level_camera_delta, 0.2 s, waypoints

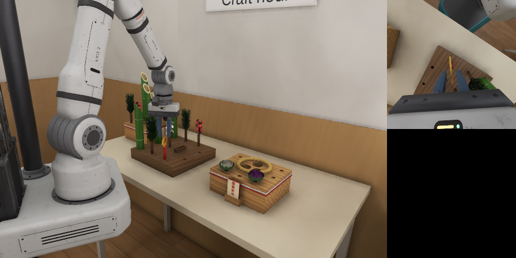R -108 356 1016, 0 100 -1, -99 0 13, 24. Base. Camera 507, 0 31 95, 100 -1 0

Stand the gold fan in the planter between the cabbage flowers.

R499520500500501500500 B501500500
